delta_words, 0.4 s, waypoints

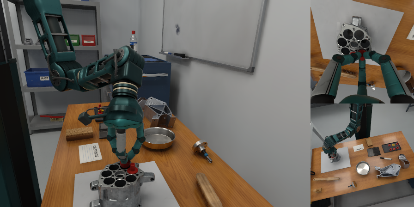R -69 292 443, 0 100 0, 3 0 100, 6, tips 0 -11 151, 10 6 151, -10 6 151. Base. Camera 427, 1 31 95, 100 -3 0

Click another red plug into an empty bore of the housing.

R down 10 tipaway 0 open 17t500523484i469482474m530483475 B500500500
